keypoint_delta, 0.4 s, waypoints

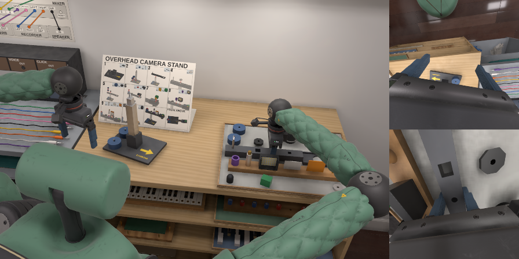R 324 941 1123, 0 100 0, 11 0 99, 40. L -361 729 935, 0 100 0, -89 0 45, 110. Base. Camera 966, 1 59 81, 100 -2 0

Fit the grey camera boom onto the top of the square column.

R498473500501499510499499490 L500500500 B500500500
